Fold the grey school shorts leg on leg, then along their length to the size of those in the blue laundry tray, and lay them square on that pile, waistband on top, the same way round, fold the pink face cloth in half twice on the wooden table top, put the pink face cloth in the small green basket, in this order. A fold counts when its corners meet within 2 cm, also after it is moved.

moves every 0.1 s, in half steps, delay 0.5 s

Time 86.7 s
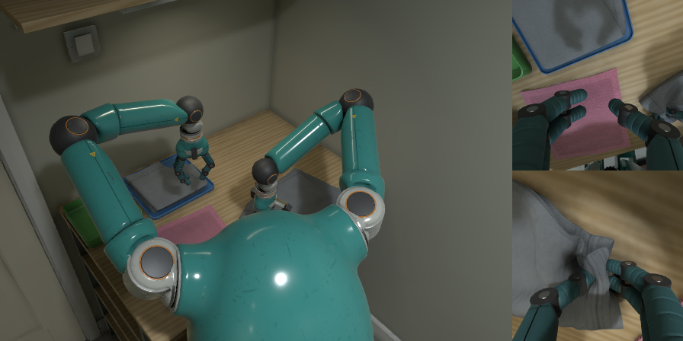C542 R518752468506599512453513413009t500490647i512517647m488517648e574661491 L465717478500600500596500527026t500522645i512479646m488479646e411645429

Ri500497499m500492499
Rm500495499
Rt500513495i500490496m500490496
Rt500521490i500483493m500483492
Rt500527485i500478490m500479489
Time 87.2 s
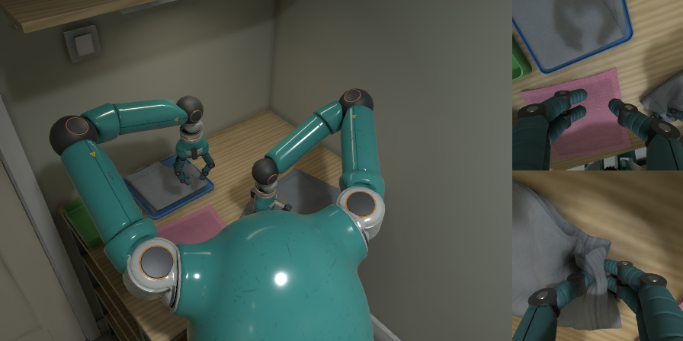C542 R518752468506599512453514413008t500487647i512513648m488512648e574661491 L465717478500600500596500527026t500522645i512479646m488479646e411645429

hold
Rt500522487
hold
R501504502
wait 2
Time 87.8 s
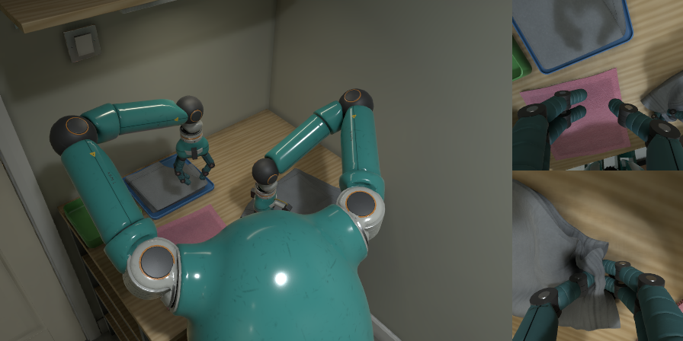C542 R518752468506599512453514413000t500492645i512509646m488510647e574661491 L465717478500600500596500527026t500522645i512479646m488479646e411645429

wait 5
R501500502
R501494502498502501500
R501488502
R502484503497504502500
R502478503
R502476503497504502500
R503476505496504501500
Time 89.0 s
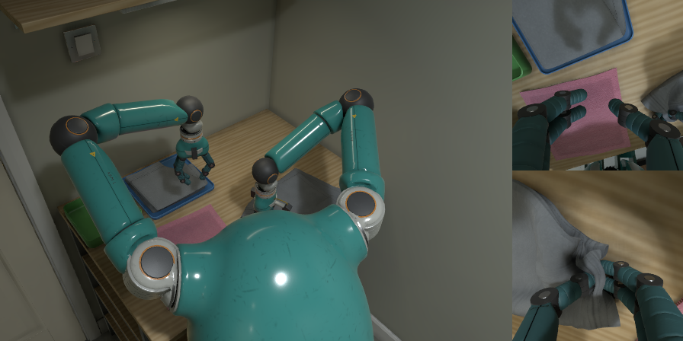C542 R518751468506599512452513413000t500493644i512508646m488508646e575660491 L465717478500600500596500527026t500522645i512479646m488479646e411645429

R502476506496504501500
R503478508497504502500
R503480508
R505484507498502501500
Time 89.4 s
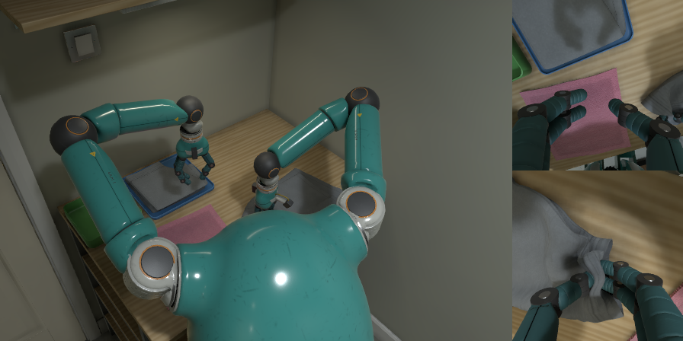C542 R519747469505599510450511414000t500493644i512508646m488508646e579658490 L465717478500600500596500527026t500522645i512479646m488479646e411645429

R503488505498502501500
R502492503
hold
hold
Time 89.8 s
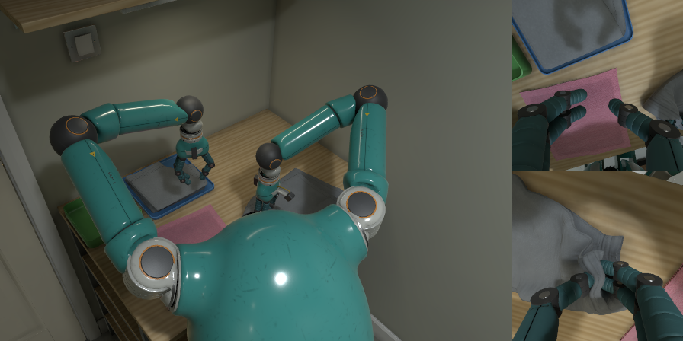C542 R519742470504600507448508415000t500493644i512508646m488508646e583656488 L465717478500600500596500527026t500522645i512479646m488479646e411645429

hold
hold
R504506502
R508512504500502500500
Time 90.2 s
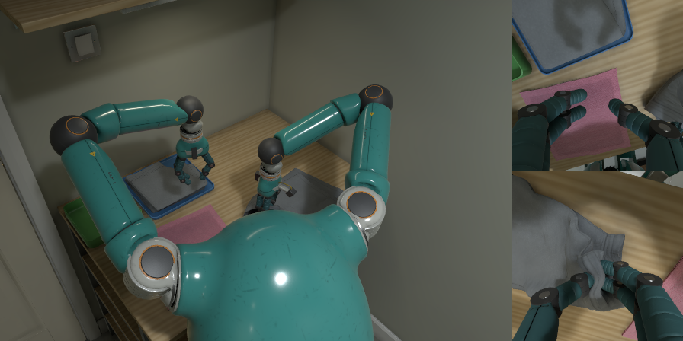C542 R520740471503600506447507416000t500493644i512508646m488508646e585655488 L465717478500600500596500527026t500522645i512479646m488479646e411645429

R512514506497504499500
R512516506e509504499
R512520506500504500500
R511522505500504500500
R508522504498504501500
R505520504
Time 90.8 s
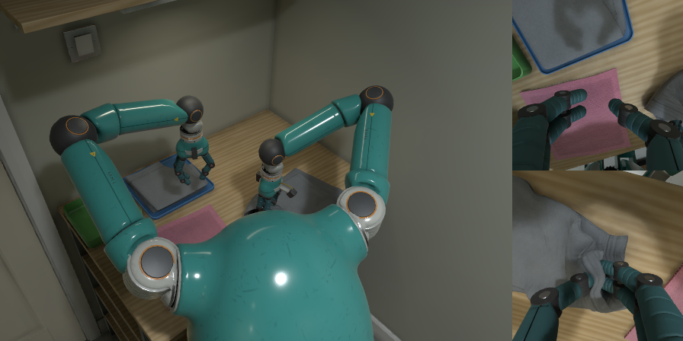C542 R521742472504600505446507416000t500493644i512508646m488508646e586656488 L465717478500600500596500527026t500522645i512479646m488479646e411645429

R503516501500502500500
R502514499500502500500
R498510497
R495504493
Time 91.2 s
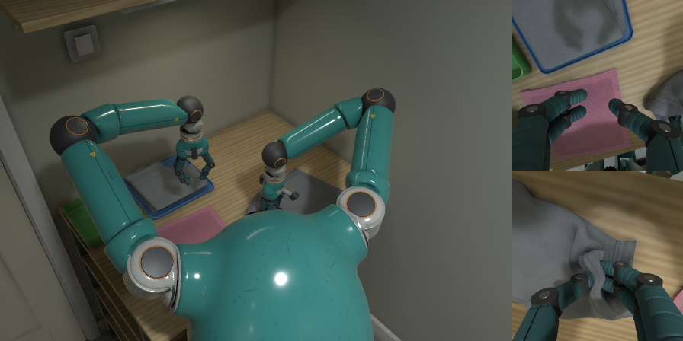C542 R523747473503600504443506418000t500493644i512508646m488508646e588658488 L465717478500600500596500527026t500522645i512479646m488479646e411645429

R493502490
R493500490
R493500490
R493500493
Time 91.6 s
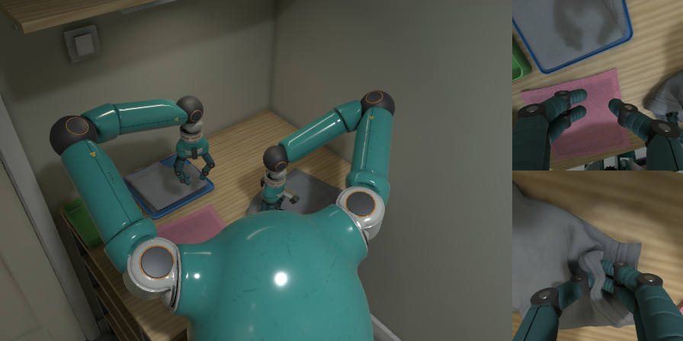C542 R524750473503600504442505418000t500493644i512508646m488508646e587660489 L465717478500600500596500527026t500522645i512479646m488479646e411645429

R495500496
hold
hold
R499500498i500484492m500483492
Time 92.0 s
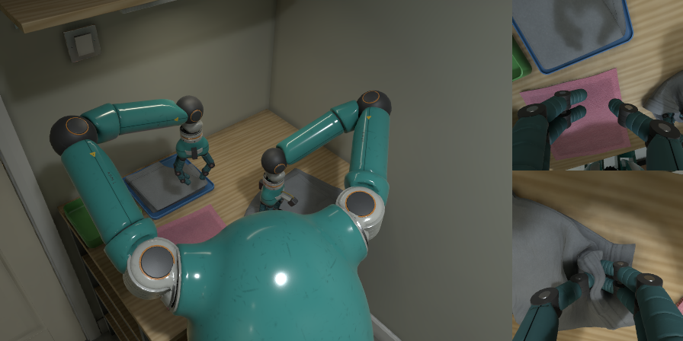C542 R522750471503600504442505418000t500493644i512508646m488508646e585660489 L465717478500600500596500527026t500522645i512479646m488479646e411645429

R498500497t500509494i500494496m500493496
R498500497t500487500i500514500m500513500
R498500497t500473502i500525501m500525501
R498500497t500471502i500525502m500525501
R498500497t500477501i500521500m500521500
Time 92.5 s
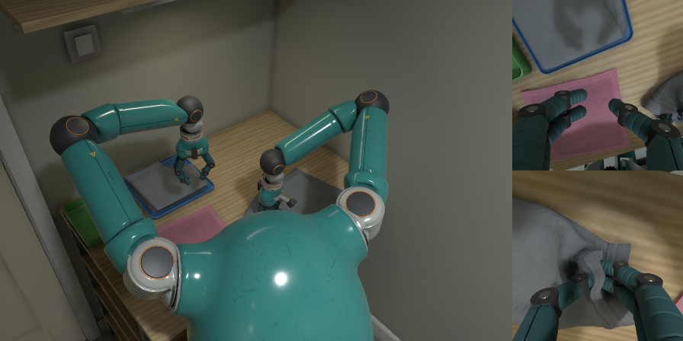C542 R522750470503600504442505418000t500493644i512508646m488508646e584661490 L465717478500600500596500527026t500522645i512479646m488479646e411645429

R498500497t500490500i500511500m500511500
R498500497i500505500m500505500
R498500497
R498500497
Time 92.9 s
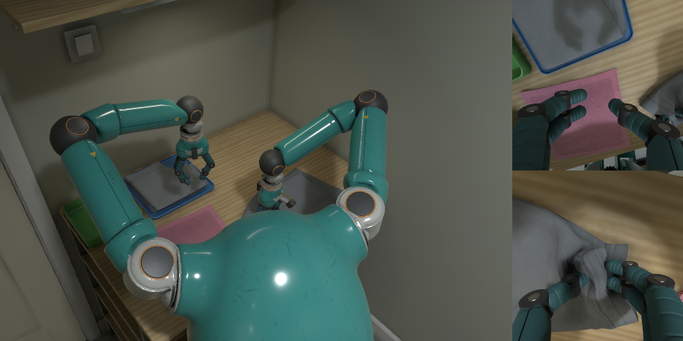C542 R521750469503600504442505418038t500472646i512527647m488527647e583661490 L465717478500600500596500527026t500522645i512479646m488479646e411645429

hold
R498500497
R498500497
R498500497
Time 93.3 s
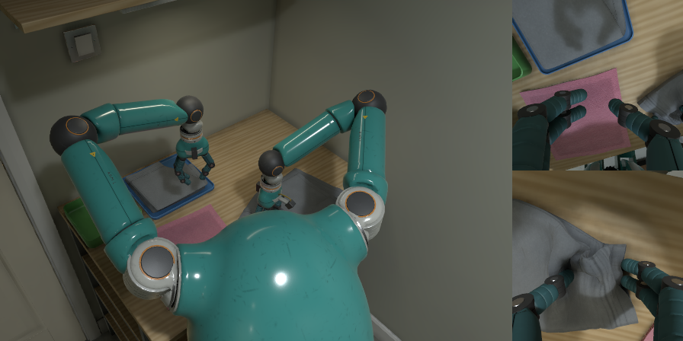C542 R521750469503600504442505418058t500462646i512537647m488537647e582661490 L465717478500600500596500527026t500522645i512479646m488479646e411645429

R498500497
R498500497
R498500497
R498500497
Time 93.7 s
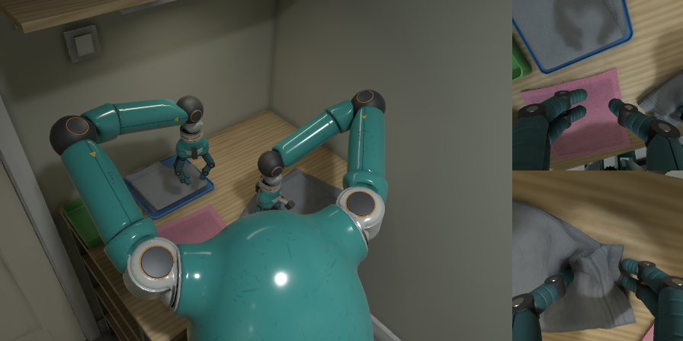C542 R520750468503600504442505418058t500462646i512537647m488537647e582661490 L465717478500600500596500527026t500522645i512479646m488479646e411645429

R498500497
R498500497
hold
hold
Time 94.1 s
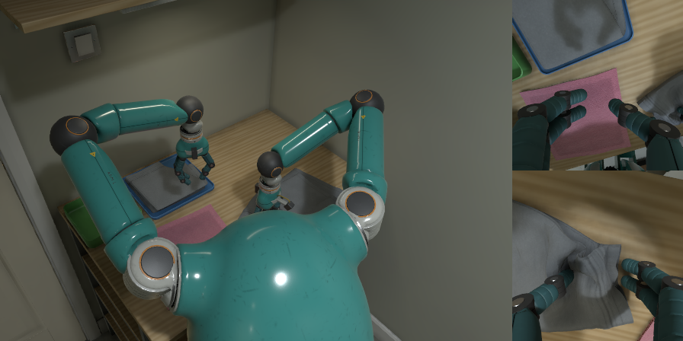C542 R520750467503600504442505418058t500462646i512537647m488537647e581661490 L465717478500600500596500527026t500522645i512479646m488479646e411645429

hold
hold
hold
R500504500
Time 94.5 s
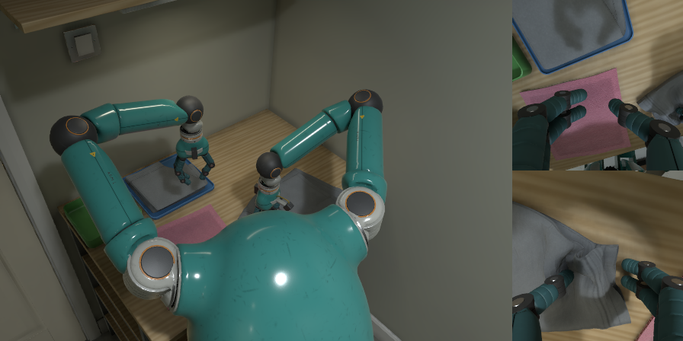C542 R519750467503600504442505418058t500462646i512537647m488537647e580661491 L465717478500600500596500527026t500522645i512479646m488479646e411645429

R500512500
R500516500
R500514500
R500512500
R500510500
hold
R501508502
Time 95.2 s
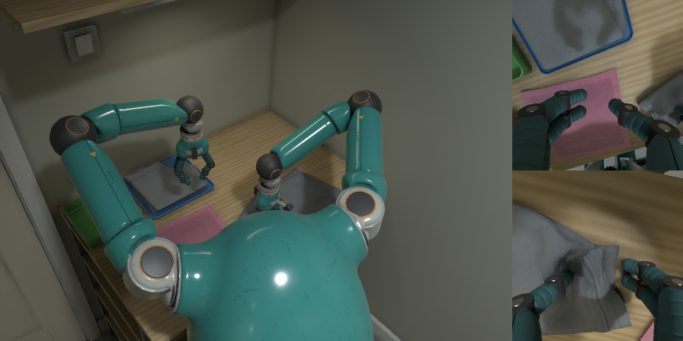C542 R519752467503600504442505418058t500462646i512537647m488537647e580662491 L465717478500600500596500527026t500522645i512479646m488479646e411645429

R501506502m500502501
Ri500502501
Rm500502501
Rm500503501
hold
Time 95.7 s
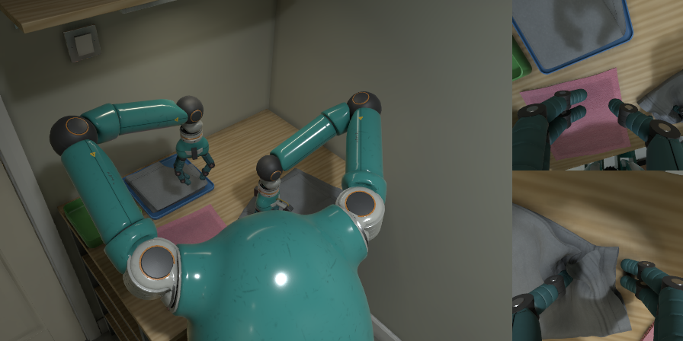C542 R519753467503600504443505418057t500462646i512536646m488536646e580663491 L465717478500600500596500527026t500522645i512479646m488479646e411645429

hold
R501506502t500509500i500492500m500492500
R503506505t500512500i500488500m500489500
R505506507t500505500i500496500m500496500
R507506507t500508498i500493499m500493499
R507506507t500518495i500486497m500486497
R506506508t500525491i500478494m500479494
R506504508t500522492i500481495m500481495
R505504507t500513496m500487497
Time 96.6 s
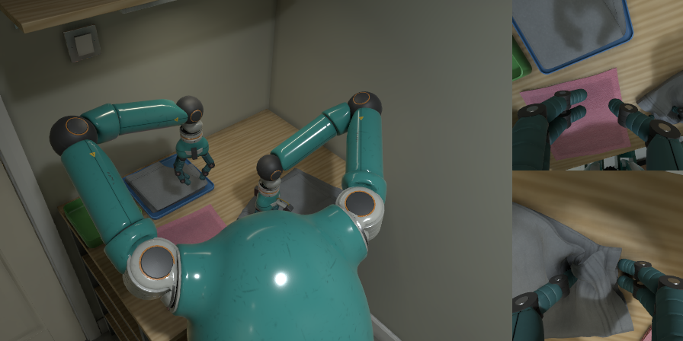C542 R519753467503600504443505418044t500469646i512530647m488530647e580663491 L465717478500600500596500527026t500522645i512479646m488479646e411645429

R502504503t500503501i500495500m500495500
R501504502t500498503i500499502m500499502
R501506502t500497503i500500502m500500502
Rt500496503m500500501
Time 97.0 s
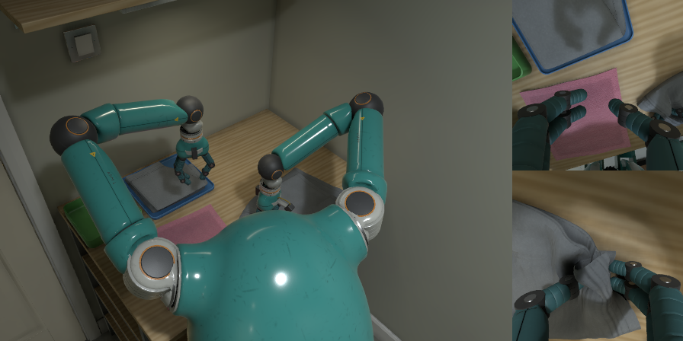C542 R521753469503600504442505418009t500489640i512515643m488515643e582663491 L465717478500600500596500527026t500522645i512479646m488479646e411645429

Rt500496503i500500501m500500501
Rt500496503m500501501
Rt500496503i500501501
R501506502t500501500i500497499m500497499
Rt500509497i500490497m500490497
R501504502t500517492i500483494m500484494
Rt500517492i500484494m500484494
Rt500517492i500485494m500485494
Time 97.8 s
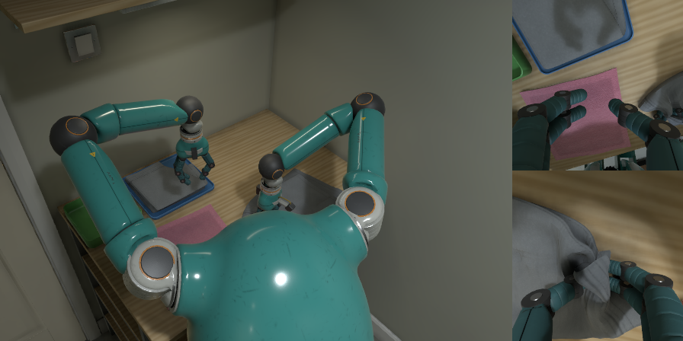C542 R521753469503600505443506418010t500488643i512515646m488515646e582663491 L465717478500600500596500527026t500522645i512479646m488479646e411645429

hold
hold
hold
hold
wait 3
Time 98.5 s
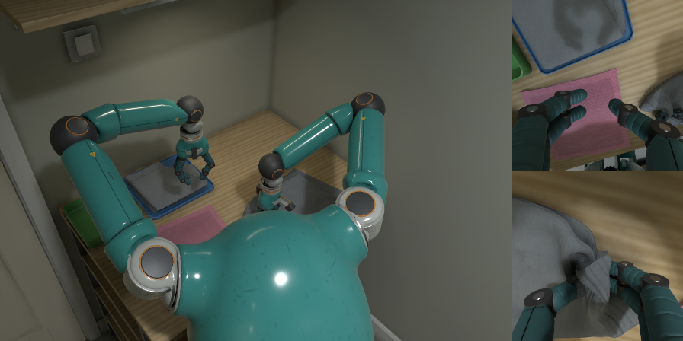C542 R521753469503600505442506418004t500490642i512512645m488511645e582663491 L465717478500600500596500527026t500522645i512479646m488479646e411645429

R500494500
R500488500
R500480500i500485494
R501470502t500517491
R503462505m500485494
R505458507
R506454508
R505458507t500518491
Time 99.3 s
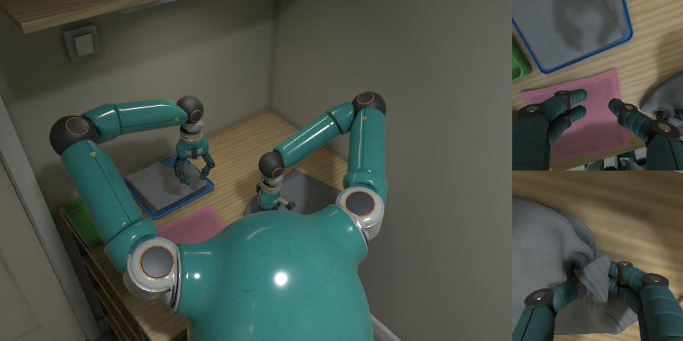C542 R521750469503600504442505418003t500490643i512511645m488511645e583661490 L465717478500600500596500527026t500522645i512479646m488479646e411645429

R502474503
R501492502
Ri500485494
Rm500485493
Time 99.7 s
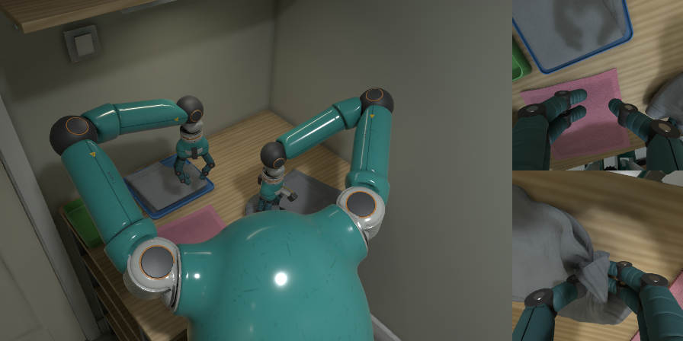C542 R522743470503600504443505418003t500490643i512511645m488510645e586658488 L465717478500600500596500527026t500522645i512479646m488479646e411645429

hold
Ri500485493
hold
hold
R504490502502498499500 L501500504500496500500
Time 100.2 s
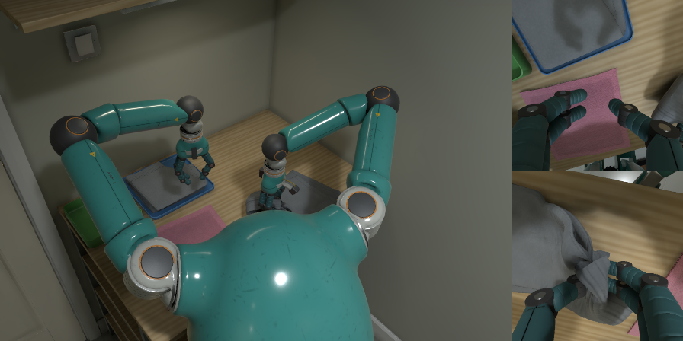C542 R522738471503600504442505418003t500490643i512511645m488510645e589655487 L465717478500600500596500527026t500522645i512479646m488479646e411645429

R507480507502496499500 L503500508499492498500
R510472510500496500500 L503500508499490498500
R510468510500494500500 L502500510499488498500
R511464512502494499500e519480485 L504498512499486498500
R513462515502492499500e522480482 L505500514499484498500
R513460518502492499500 L506500515499482498500
R513458518502492499500 L506500515498482497500
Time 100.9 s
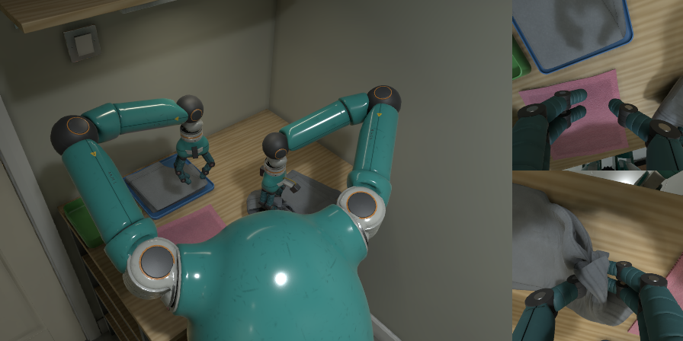C542 R523736472504600505444506418003t500490643i512511645m488510645e590654486 L466717479501600499595500530026t500522645i512479646m488479646e411645429

R513454523502490499500 L504498517498482497500
R513452525502490499500 L504498517499480498500
R511452526502490499500 L505500518499480498500
R511450529502488499500 L506500520498478497500
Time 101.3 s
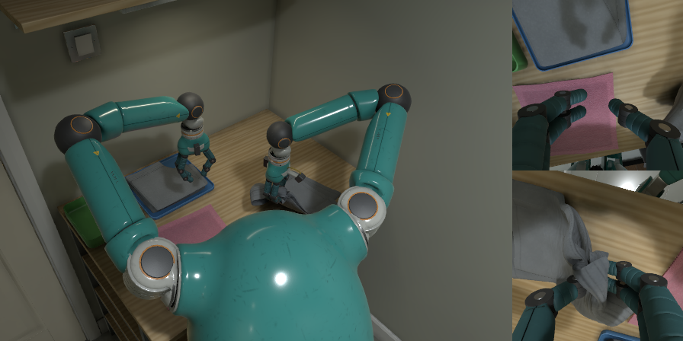C542 R526727475504600506449507414003t500490643i512510645m488510645e596650482 L467717482502600499591499541026t500522645i512479646m488479646e413646431

R510450532502488499500 L506500520498478497500
R510448535502488499500e513486486 L506498520498478497500
R511450536503488498500 L506498520498476497500
R509450538504488499500 L506498520498476497500
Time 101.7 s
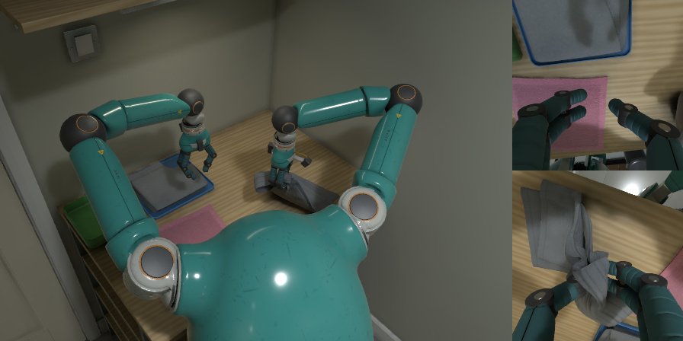C542 R529717481504600508455508411003t500490643i512510645m488510645e601648478 L468717486504600498584498554026t500522645i512479646m488479646e415646433

R506452540503488501500 L508500521498476497500
R505452543502488499500 L508500521498476497500
R504454544503488498500 L508500521498476497500
R502458545503488498500 L505498521498476497500
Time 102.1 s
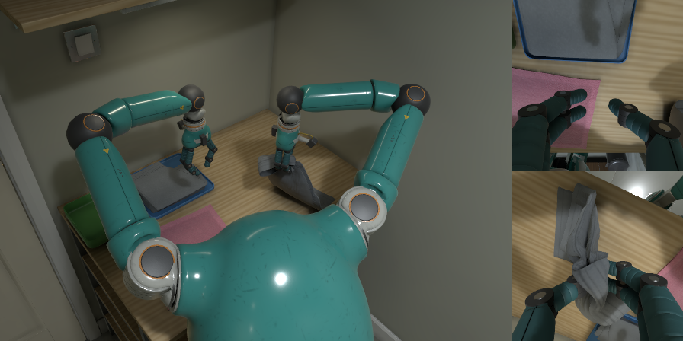C542 R531706488503600509464510407003t500490643i512510645m488510645e604646476 L469716490508600497573497568026t500522645i512479646m488479646e418647435

R500460546502488499500 L505498521498476497500e515498507
R499462547503488501500 L506500520498476497500
R497466548504488499500 L508498521498476497500
R497470548503488498500e479490505 L506500520498478497500
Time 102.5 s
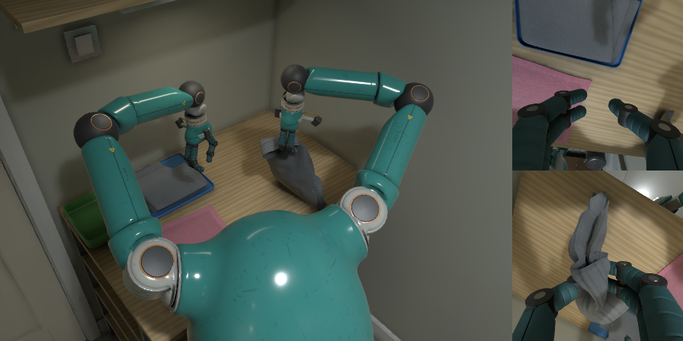C542 R533695497503599511472512405003t500490643i512510645m488510645e604645475 L471716495511599496559497580026t500522645i512479646m488479646e421649438

R494472548502490499500 L506500520499478498500
R493476546503490501500 L505498518499478498500
R493480546504488499500 L505498518498478497500
R492482545503490498500 L505500518498480497500
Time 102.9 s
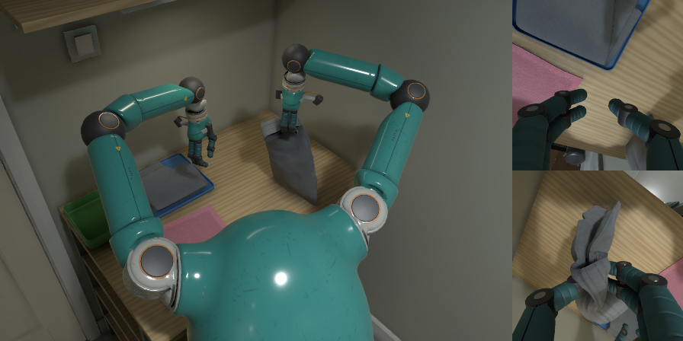C542 R533686507502599513481513403003t500490643i512510645m488510645e600644477 L473716500514599497543497590026t500522645i512479646m488479646e424649440

R491486543502490499500 L505500518499480498500
R491488543503490501500 L506498515499482498500
R492492537503492501500 L505498514499484496500
R491494536502492499500 L505500514499484496500
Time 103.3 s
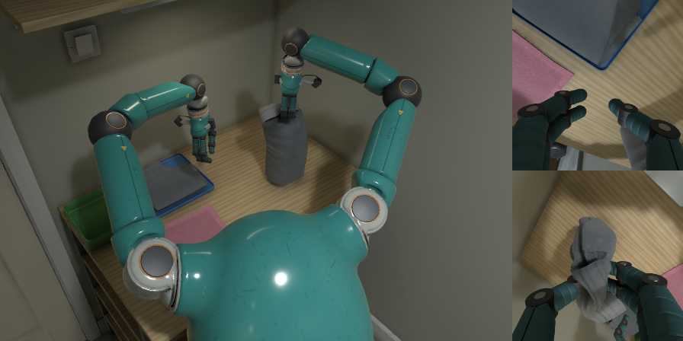C542 R531681518501599515490515402003t500490643i512510645m488510645e595642478 L474715504516599498527498596026t500522645i512479646m488479646e427650442

R490496534502492499500e476496504 L504500512499486498500
R492496530503494501500 L502500510500488500500
R491496526503494501500 L504500509499488498500
R493500522502496499500 L503498508499490498500
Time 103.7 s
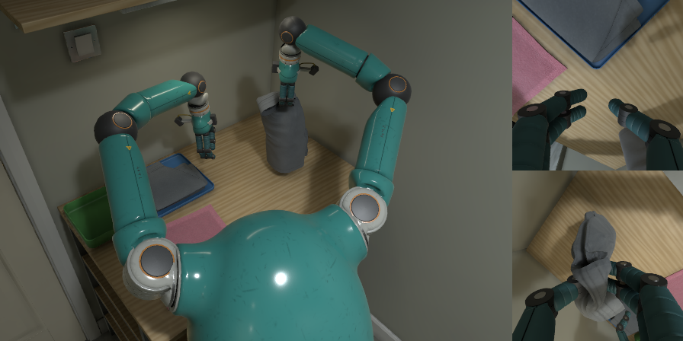C542 R529678527501599516497516401003t500490643i512510645m488510645e589643481 L476715508519598499513499599026t500522645i512479646m488479646e429651443

R496500512502498499500
hold
hold
hold
